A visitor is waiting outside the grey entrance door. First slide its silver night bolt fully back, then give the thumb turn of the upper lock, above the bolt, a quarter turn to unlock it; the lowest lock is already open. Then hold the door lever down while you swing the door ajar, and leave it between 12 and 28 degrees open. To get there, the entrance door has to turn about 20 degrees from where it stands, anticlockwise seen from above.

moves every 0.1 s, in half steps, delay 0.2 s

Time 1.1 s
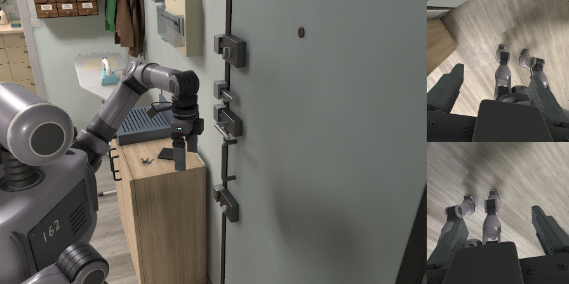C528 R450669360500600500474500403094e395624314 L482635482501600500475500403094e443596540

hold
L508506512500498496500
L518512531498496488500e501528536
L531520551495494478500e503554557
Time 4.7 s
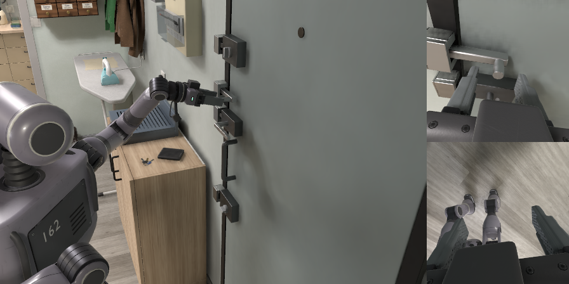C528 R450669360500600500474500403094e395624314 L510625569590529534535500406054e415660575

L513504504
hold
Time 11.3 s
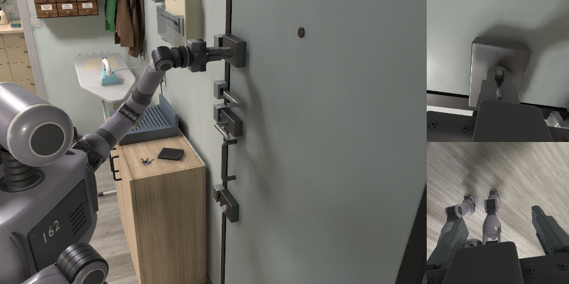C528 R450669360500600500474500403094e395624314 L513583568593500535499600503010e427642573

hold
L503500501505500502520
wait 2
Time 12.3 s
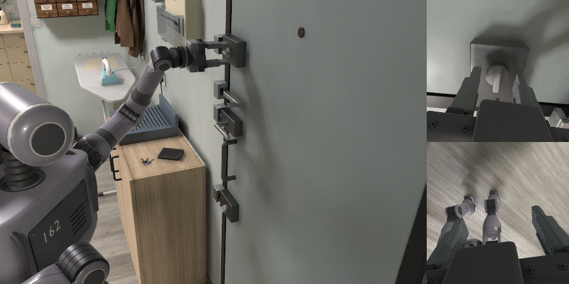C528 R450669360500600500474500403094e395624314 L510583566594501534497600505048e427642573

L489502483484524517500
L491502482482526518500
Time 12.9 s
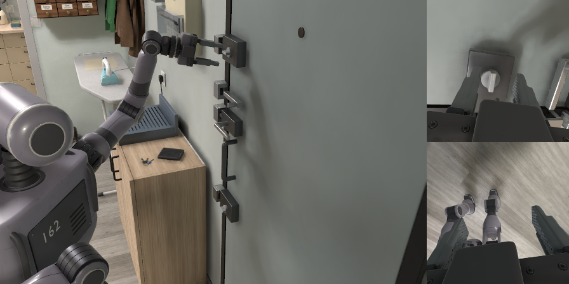C528 R450669360500600500474500403094e395624314 L506584560597522506478597491048e428638572

L493498477484524517500
L493498479482526518500
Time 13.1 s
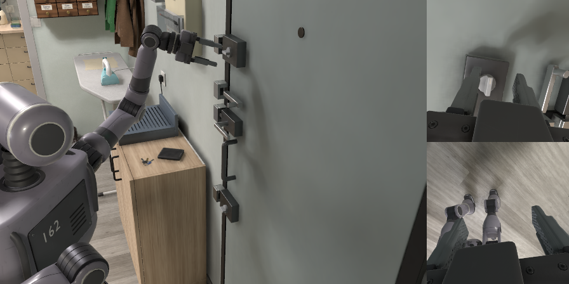C528 R450669360500600500474500403094e395624314 L505584558596527498473595488048e429636572

L493498479482524518500
L493496479483522515500
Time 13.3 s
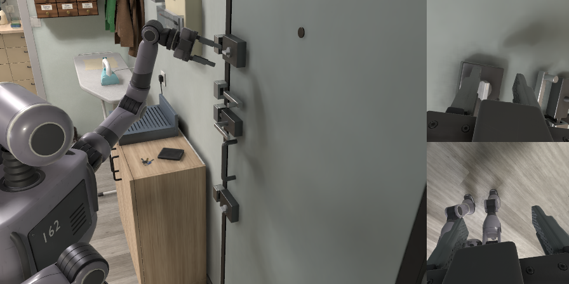C528 R450669360500600500474500403094e395624314 L504583556593533487465593485048e430634571

L495496482487520514500
L497498486490516512500
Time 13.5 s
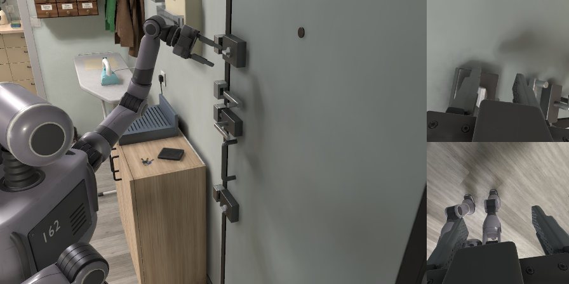C528 R450669360500600500474500403094e395624314 L503583553589539474456588482048e432630569

L498498492494508505500
L499500498
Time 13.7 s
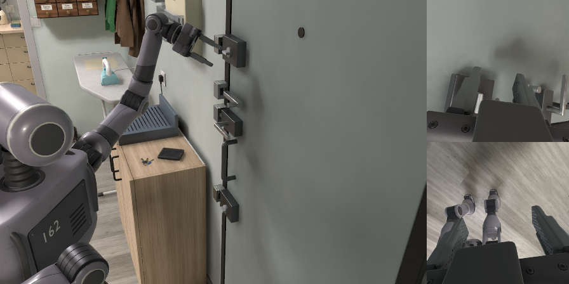C528 R450669360500600500474500403094e395624314 L503582551585541467451585482048e433628568

L500500500500500500500
hold
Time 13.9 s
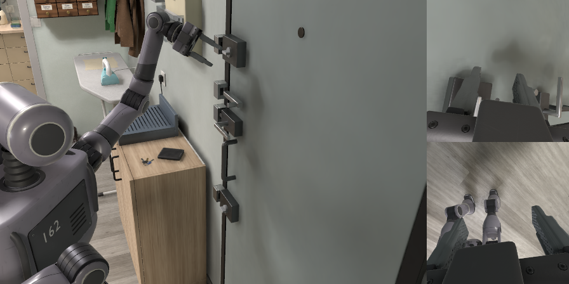C528 R450669360500600500474500403094e395624314 L503582551584541466451585481048e433628568

hold
R500504500 L500506500
R500512500e500514500 L500514500e495512503
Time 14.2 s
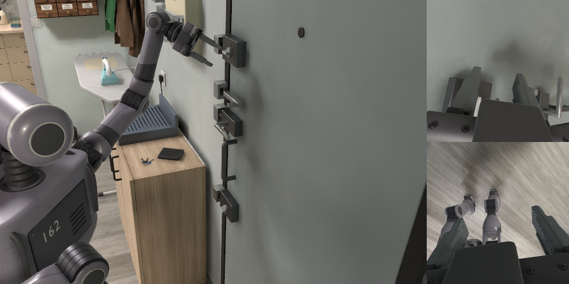C528 R450669360500600500474500403094e395624314 L503582551584542466450585481048e433628568

R500524500e500524500 L501522502e496520500
R500532500e500532500 L501530502e499530498
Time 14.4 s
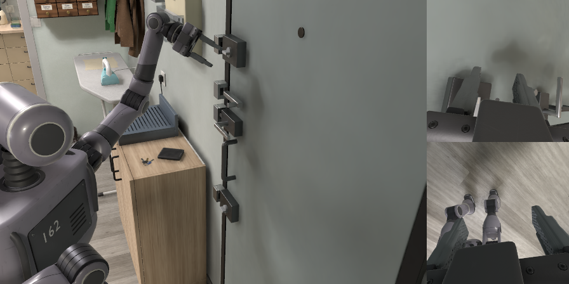C528 R450670360500600500474500403094e395625314 L503584551584542466450585482048e433629568

R500538500e500538500 L500538500e500538500
R500546500e500544500 L500546500e499546503
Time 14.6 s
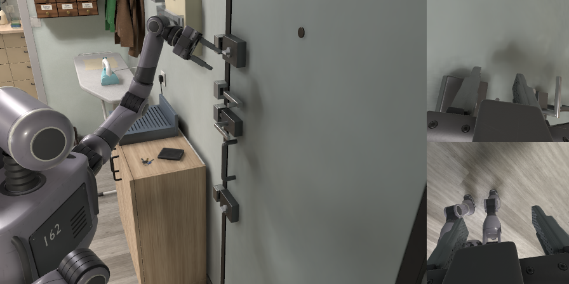C528 R450673360500600500474500403094e395629314 L503587551584542466450585481048e433632568

R500552500e499546498 L500554500e497552504
R500550500e500546500 L500552500e497550504
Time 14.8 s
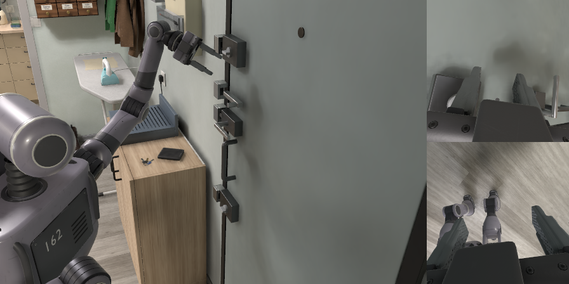C528 R450678360500600500474500403094e395634314 L503592551584542466450585481048e432637568

R500544500e500544500 L500544500e500544500
R500544500e500544500 L500542500e502542499
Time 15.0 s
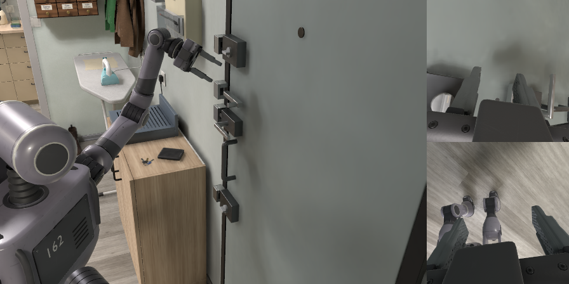C528 R450684360500600500474500403094e395639314 L503598551584542466450585481048e432643569

R500544500e500544500 L500542500e500542500
R500544500e500544500 L500544500e500544500
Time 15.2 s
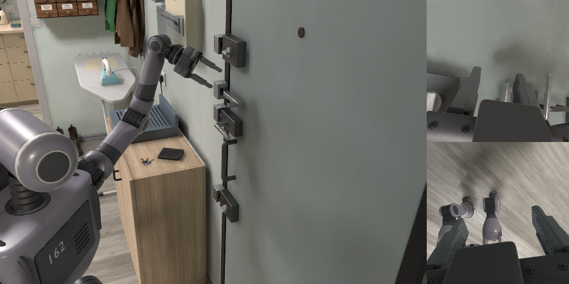C528 R450689360500600500474500403094e395643314 L503603551584542466451585481048e432648569

R500542500e500544500 L500544500e500544500
R500542500e500544500 L500544500e500544500
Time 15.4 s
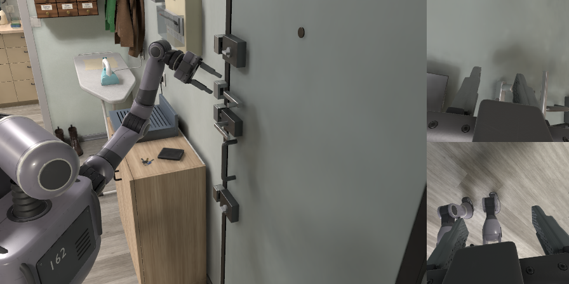C528 R450694360500600500474500403094e395648314 L503608551584542466451585481048e432653569

R500540500e500542500 L500540500e502540499
R500542500e500542500 L500540500e500540500
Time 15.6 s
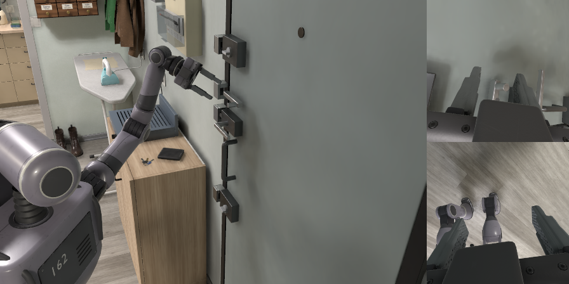C528 R450697360500600500474500403094e395651314 L503611551584542466450585481048e432655569

R500540500e500540500 L500540500e500540500
R500538500e500540500 L500538500e502538499
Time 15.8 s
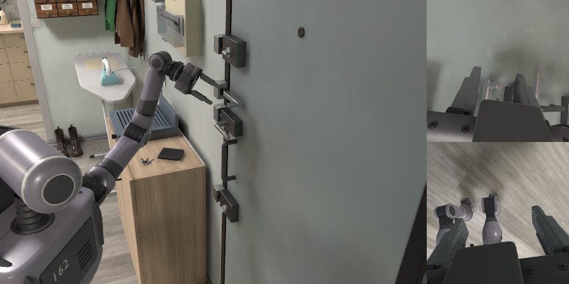C528 R450703360500600500474500403094e395658314 L503617551584542466450585481048e432662569

R500540500e500540500 L500540500e500540500
R500540500e500540500 L500540500e500540500
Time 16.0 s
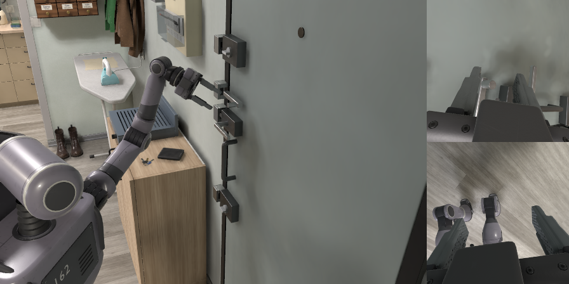C528 R450707360500600500474500403094e395662314 L503621551584542466451585481048e432666569

R500540500e500540500 L500540500e500540500
R500538500e500540500 L500540500e500540500
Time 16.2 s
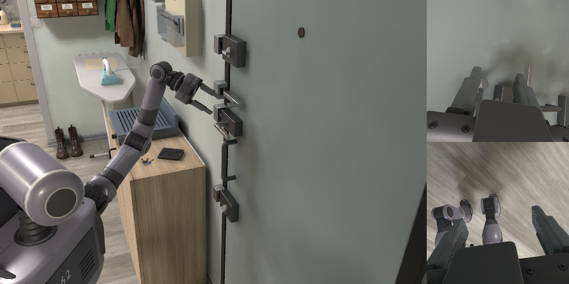C528 R450712360500600500474500403094e395666314 L503626551584542466451585481048e432671569

R500540500e500540500 L500540500e500540500
R500540500e500540500 L500540500e500540500
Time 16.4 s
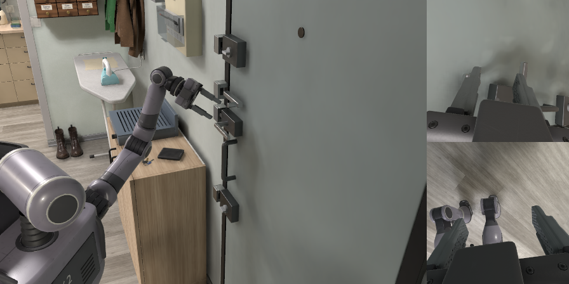C528 R450715360500600500474500403094e395669314 L503629551584542466450585481048e432673569

R500540500e500540500 L500540500e500540500
R500540500e500538500 L500540500e500538500
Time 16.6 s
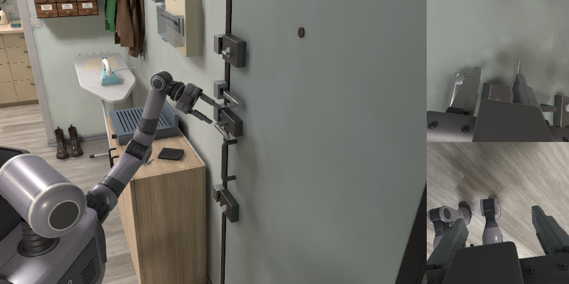C528 R450721360500600500474500403094e395675314 L503634551584542466451585481048e432679569

R500538500e500538500 L500538500e500538500
R500536500e500538500 L500536500e502536499
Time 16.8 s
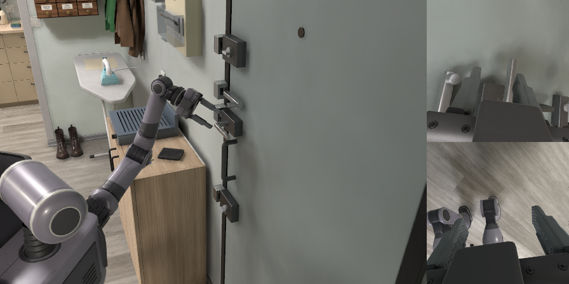C528 R450725360500600500474500403094e395679314 L503639551584542466450585481048e432684569

R500534500e500536500 L500534500e501534497
R500530500e499534503 L500530500e503530496
